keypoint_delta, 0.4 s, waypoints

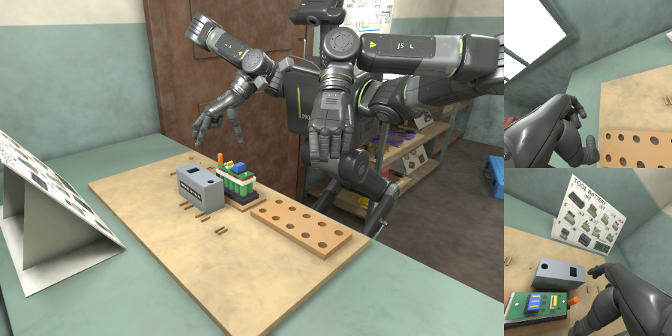R -92 304 810, -6 100 -3, -97 -6 -23, 96, tips 15 -12 123, 23 106 124, 6 106 125, -10 40 66, -22 39 59. L 125 258 555, 0 100 1, 29 -1 96, 21, tips 16 -22 106, 17 -72 107, 6 -44 74, -10 -40 66, -21 -39 60. Base. Camera 468, 0 43 90, 100 1 0

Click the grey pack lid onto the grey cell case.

R476505468485498518527504489t499510502i500491501m500492500r500500500l500500500 L500500500501500505499500496t500500500i500500500m500500500r500500500l501500499 B500500500
